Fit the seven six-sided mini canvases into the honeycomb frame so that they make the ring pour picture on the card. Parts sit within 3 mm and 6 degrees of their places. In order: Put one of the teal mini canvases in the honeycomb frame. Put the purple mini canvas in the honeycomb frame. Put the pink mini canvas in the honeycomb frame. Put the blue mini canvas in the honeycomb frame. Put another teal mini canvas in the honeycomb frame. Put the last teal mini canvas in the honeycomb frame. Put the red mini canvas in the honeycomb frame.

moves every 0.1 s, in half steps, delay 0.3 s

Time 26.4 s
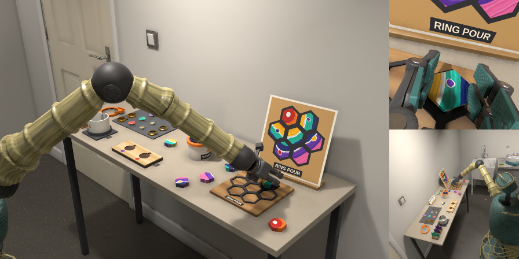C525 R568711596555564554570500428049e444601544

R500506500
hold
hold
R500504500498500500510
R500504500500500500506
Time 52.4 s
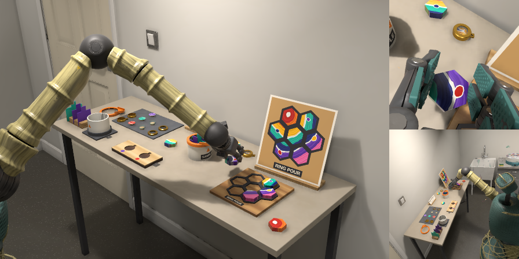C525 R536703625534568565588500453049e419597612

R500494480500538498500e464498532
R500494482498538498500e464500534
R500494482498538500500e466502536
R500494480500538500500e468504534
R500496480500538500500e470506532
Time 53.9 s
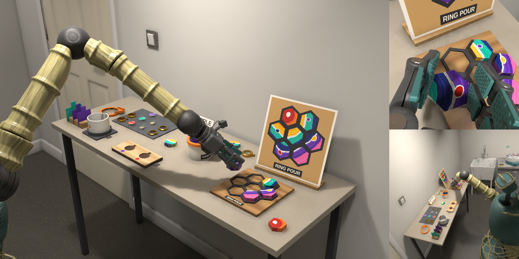C525 R537700609573568502503500400049e397594630

R500496482502532500500
R498500480502536502500
R498502484500538500500
R496498482498538500500
R498500476498538500500
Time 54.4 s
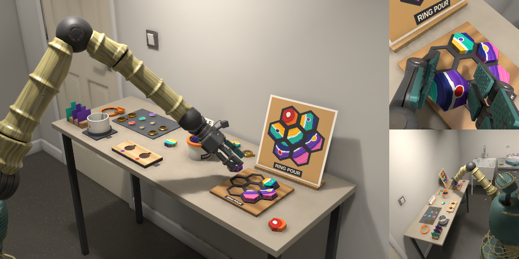C525 R537700604572568484478500402049e407580601

R500500478500538500500e524516494
R500502480500538500500e526518498
R500502478500536500500e524520506
R500502480500536500500e524524512
R498502480498538500500e524526512
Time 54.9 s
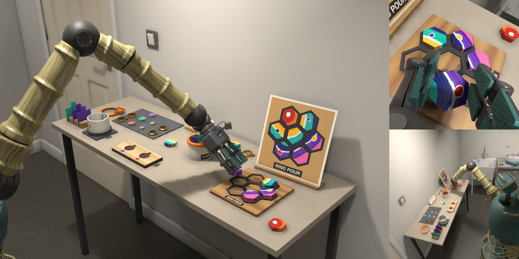C525 R537700599561568460445500416049e413583597

R498504480498538500500e526528510
R500506478500538500500
R500506478500538500500
R498508478498536498500
R498512480498536498500
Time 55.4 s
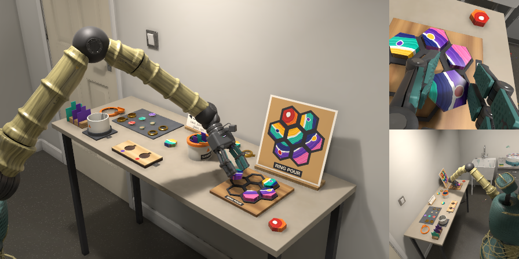C525 R537701593544568441420500440049e420589599

R498518484500530500500
R500520488500522500500
R498514492
R498504498500504500500
hold
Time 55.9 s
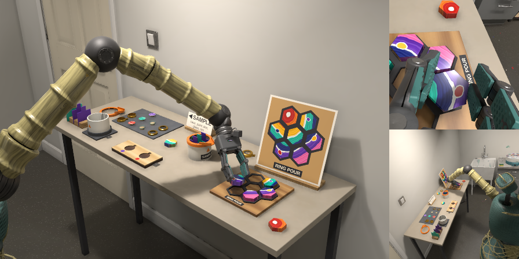C525 R537705588523568430405500469049e428597601

hold
hold
hold
R498510500
R498524500500502500500
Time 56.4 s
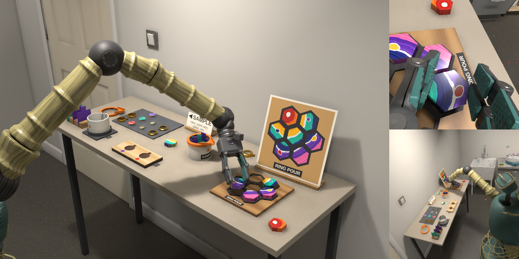C525 R537707587519568429403500474049e430600601

R500528500
R500520500
R498510500
R498506500
R500506500
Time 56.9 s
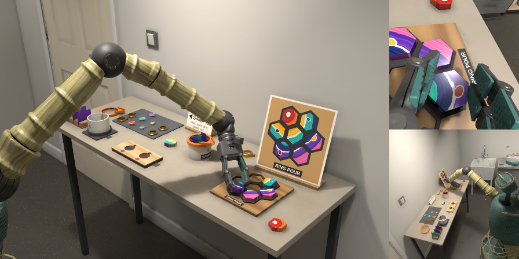C525 R537711587518568429403500475049e431602602

hold
hold
R500500500500500500510
R500500500500500500506
hold
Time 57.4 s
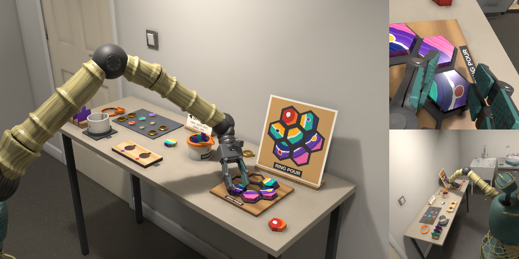C525 R537713587518568429403500475049e432603602

hold
R498498502
hold
R498490500
R498476500
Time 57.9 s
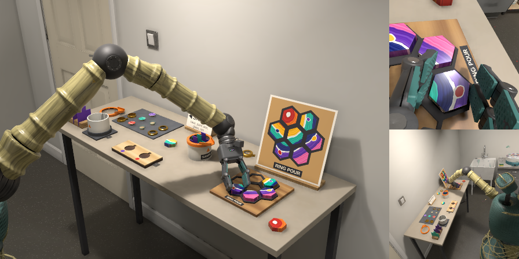C525 R537713587518568429403500475055e432603602

R498462514500496500500
R500454538498486500500
R504458566498476500513
R506468590500470498500e468486532
R506478602500466498500e468492538
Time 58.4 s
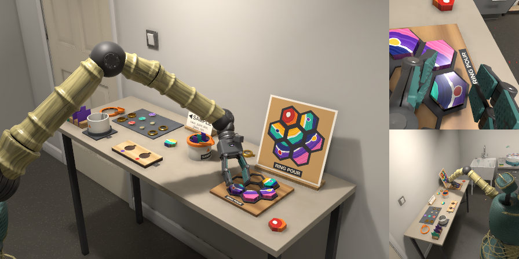C525 R537708589520568430404500473055e431601601

R506486610500462500500e472496536
R506490610500462500500
R506492606500462500500
R508496606500462498500
R508498608500462498500
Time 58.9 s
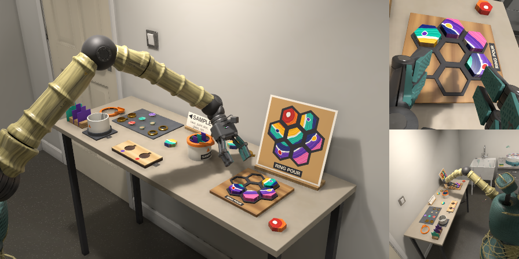C525 R539701614540567438416500445068e423598609

R506500610500462500500
R506502610500462500500e488510528
R508506608500462498500
R508508608500462498500
R506512606502462500500
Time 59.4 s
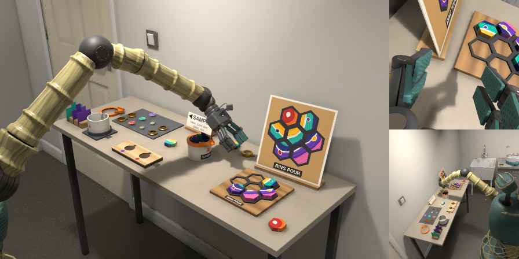C525 R541700644559567455440499420068e418599616

R506516606502462500500
R506522592502468498500
R504526568502476498500
R502522538500486500500
R502510512500494500500
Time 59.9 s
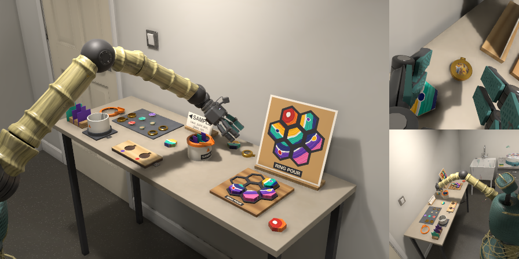C525 R543704672571566478470500404068e418604622

R500500502
hold
hold
R500522498500502500500e496514516
R500544498500504500500e498526524
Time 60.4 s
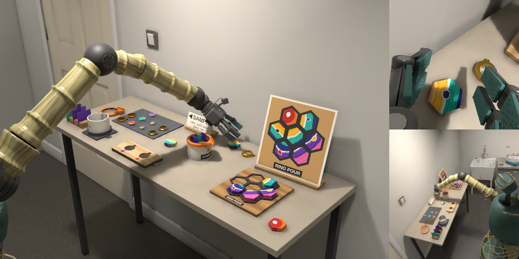C525 R543707680573566484479500402068e420608625

R498544500
R500526500
R498508498
hold
hold
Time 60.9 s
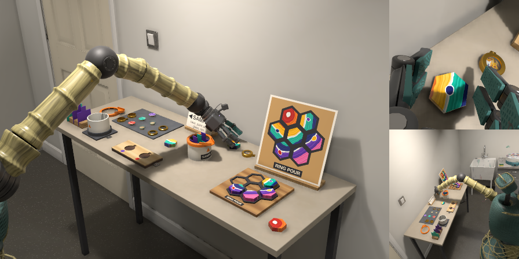C525 R543715680573566483477500403068e419612628

hold
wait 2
R498500500500500500476
hold
hold
R500498500
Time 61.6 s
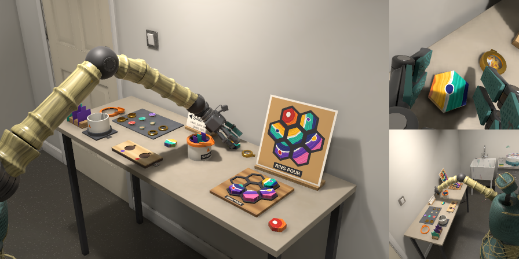C525 R543715679573566483477500403068e420612629

hold
R500498500500500500492
R498490500
R498476500
R498458492500504498500
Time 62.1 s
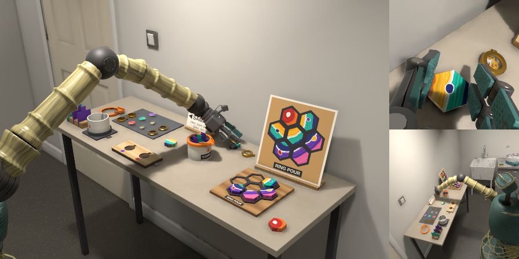C525 R543716679573566483477500403049e420612629

R498442478500510500500
R498438456500518500500
R498446428500528500500
R498460412500536500500
R498474408500538500500e498486486
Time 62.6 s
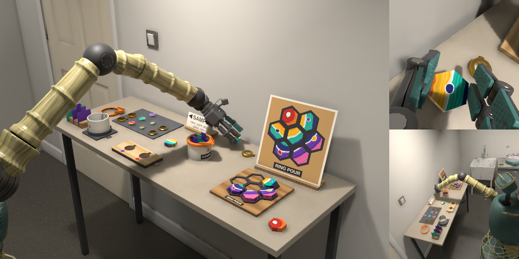C525 R543706676572566479473500404049e419608626

R498484408498538500500e500492492
R496492410498538500500
R496496410500538500500
R496500408500538500500
R496502408498538500500
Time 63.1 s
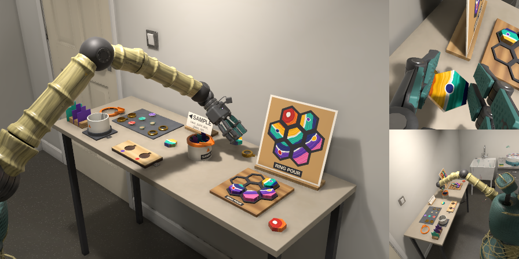C525 R543698653562566458444500417049e418602620

R496504408498540500500
R496508410498538500500e522514488
R498512408500538500500e524514486
R498518408500538500500
R496522408498538500500
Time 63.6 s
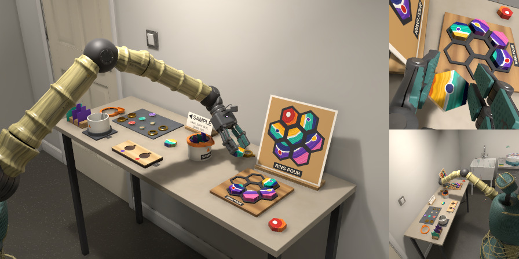C525 R542698628544566439419500442049e422602615

R496528420498532500500
R496530444500524500500
R496522468500514500500
R498510488500506500500
hold
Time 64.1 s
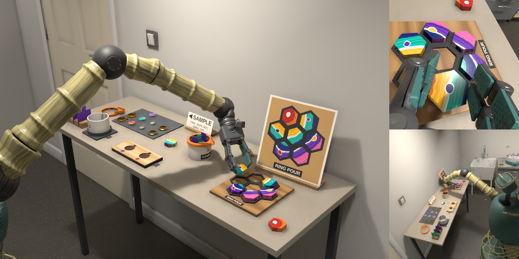C525 R541705605522566428404500471049e430606610

hold
R500510500
R500520500
R500524500
R498518500
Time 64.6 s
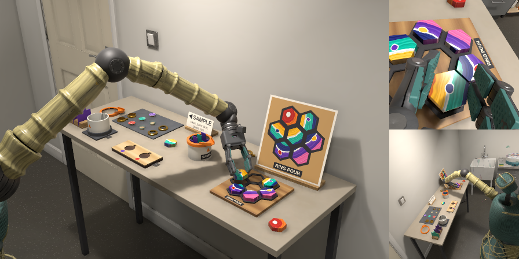C525 R541707602519566427403500475049e432608609

R498512500
R498508502
hold
hold
hold
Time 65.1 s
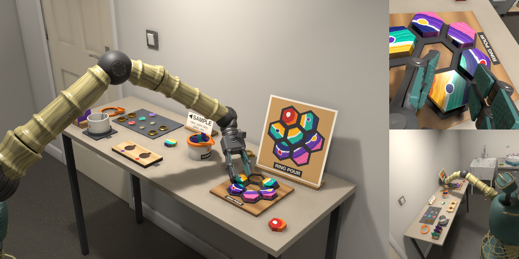C525 R541712602519566427403500475049e434611609

R498498500500500498510
R498498500500500500506
hold
hold
R500496500
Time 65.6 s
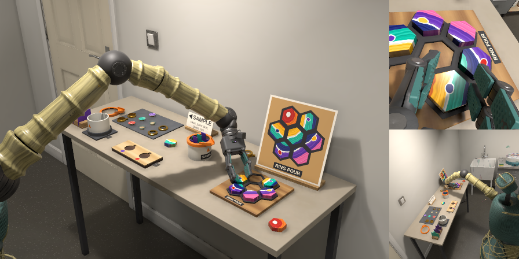C525 R541713602519566427403500475053e434611610

R498484500
R498466502
R492444508500498498500
R484428518500496498513e466460502
R472416534500492500500e454452506
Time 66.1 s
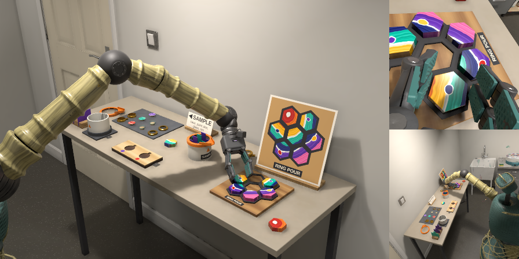C525 R541711602518566427403500475055e434610609

R464412546500490500500
R456418554500488500500
R450428562500488502500
R444442572500486502500
R440454576500486500500
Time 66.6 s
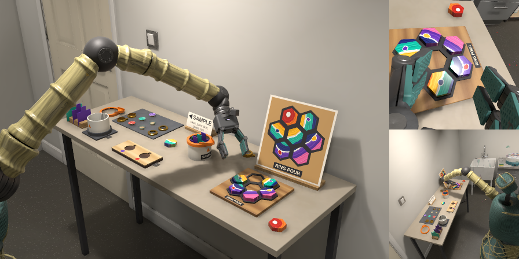C525 R535691610524566429405501469068e424599609

R436466580500486500500
R434476582500486500500e442476528
R434488582502486502500e444482532
R434500582502486502500e450488532
R432512584502486500500
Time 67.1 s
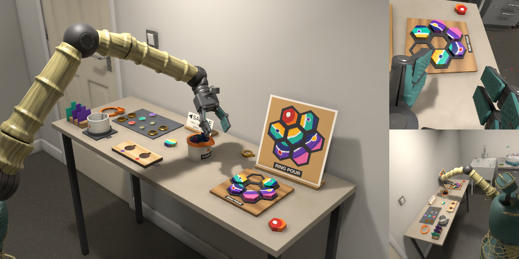C525 R519678630533567433410500456068e408588613

R434520584500488500500
R434528580500488502500
R436534578502488502500
R438540576502490500500
R440546576500490500500
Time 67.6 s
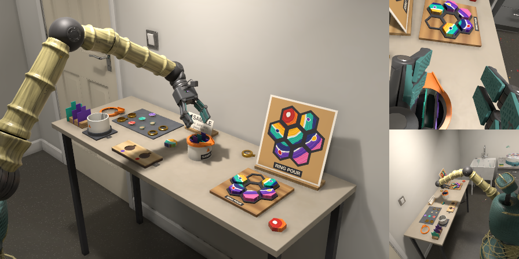C525 R501680653541567438417500445068e394585622

R440554574500490502500e470524544
R442558570502490502500e470528544
R444560566502490500500
R450562562500492500500e496530532
R462558548500494502500e518524518
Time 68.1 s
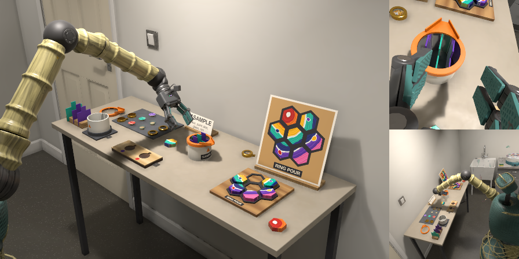C525 R485693674547568443423500437068e386590633

R478546530502496502500e518518510
R490526512e508510506
Re502502500
R498498500
hold
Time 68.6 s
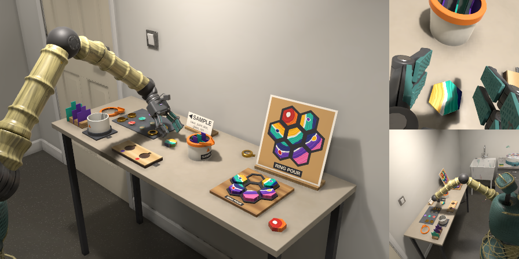C525 R474707686549568446426500432068e385597641

hold
hold
R500500500
hold
hold
R500500500
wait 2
R498524498
R496546498
R498546498
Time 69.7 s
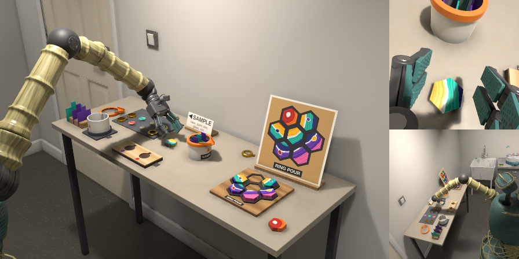C525 R474707686549568446426500432068e385597641

R500526500
R498510500
hold
R500500500500502500500
hold
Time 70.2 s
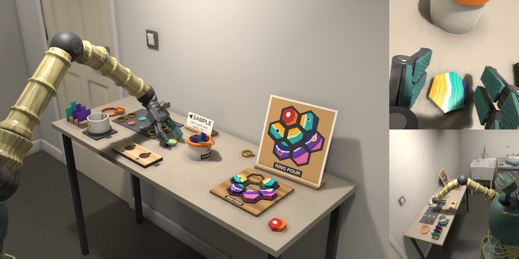C525 R474716686549568446426500432068e387601644

hold
R500500500500500500476
hold
hold
hold
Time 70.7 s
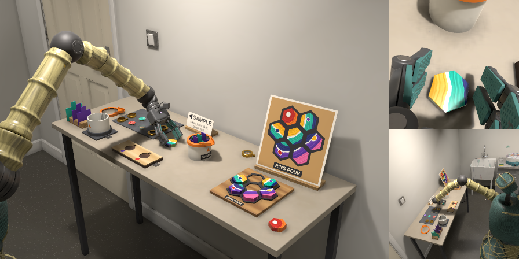C525 R474716686549568446426500433068e387602644

R498498500
R498484500
R500466498500500500492
R504444494500498500500
R510430486
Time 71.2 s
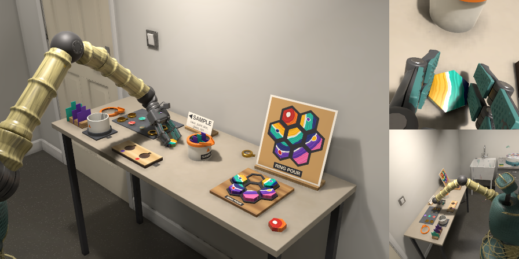C525 R474716686549568446426500433049e387602644

R522420470500496500500
R536422452500492500500
R548436436500490500500e502450442
R554450426500488500500
R558464424500486500500
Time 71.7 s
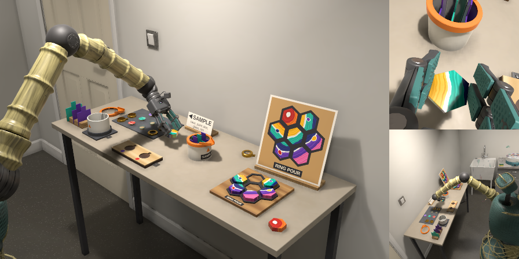C525 R476701683550568447427500431049e386593636

R562472420500486498500
R564482418500486498500
R564488418498486500500
R564494420498486500500e526482450
R566498420500486500500e526484452
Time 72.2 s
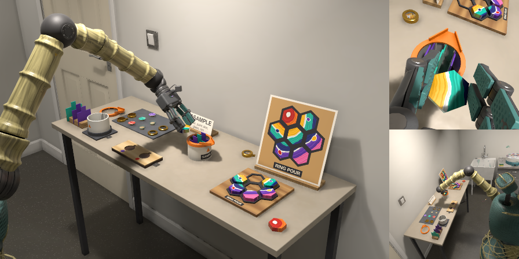C525 R490689666555569453435500424049e389581620

R564502420500486500500
R566506420500486500500
R566512420500488498500
R566514420500488498500
R566516422500486500500
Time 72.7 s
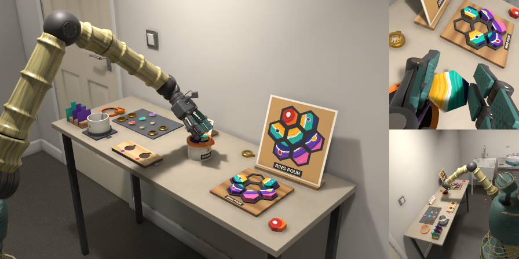C525 R508687644561568460445500416049e397576605

R566518422500486500500
R566522422500486500500e538510464
R566526424500486500500
R564528426500488498500
R564532426500488498500
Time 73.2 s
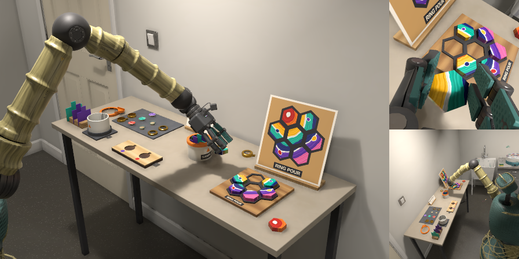C525 R528691620566568468457500410049e408576592

R566536428500488500500
R562538434500488500500
R548538448500490498500e534528496
R530532468500494498500e522524512
R512516486
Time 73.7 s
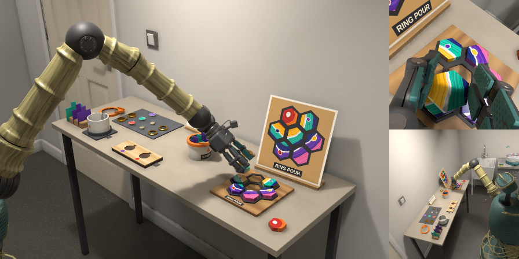C525 R546700599569569476468499405049e420582582

R502502496
hold
hold
R500512504
R500522504
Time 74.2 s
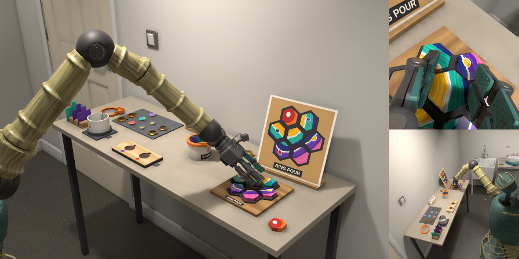C525 R553707591570568480473500404049e426587582

R500524504
R500516502
R498512500
R498508500
hold
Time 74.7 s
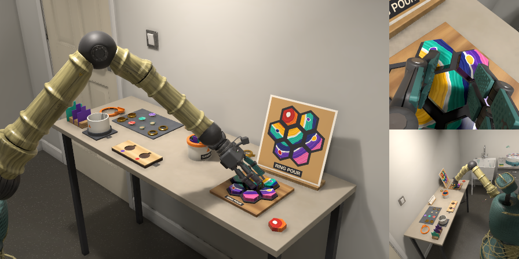C525 R554711592570568480473500404049e427589584

hold
R498500500500500500510
R498500500500500500504
R498496500
R500482500
